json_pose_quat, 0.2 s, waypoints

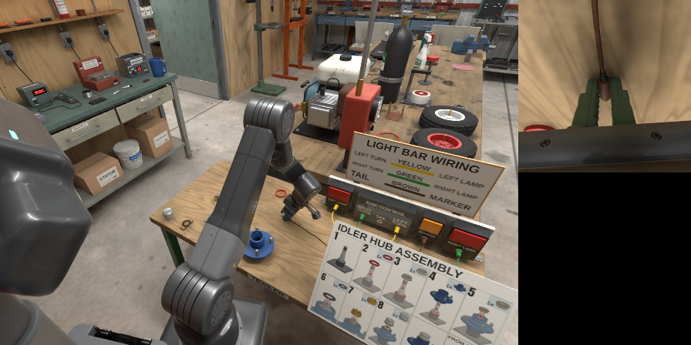R 573 -133 15, 17 33 -93, -88 47 0, 11. Base. Camera -212 -215 852, 77 19 -61, 21 -98 -4
{"arm": {"position": [0.573, -0.133, 0.015], "rotation": [0.163, -0.505, 0.842, 0.100], "gripper": 0.011}, "base": [0.000, 0.000, 0.000]}

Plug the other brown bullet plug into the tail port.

{"arm": {"position": [0.573, -0.134, 0.021], "rotation": [0.163, -0.503, 0.843, 0.100], "gripper": 0.000}}
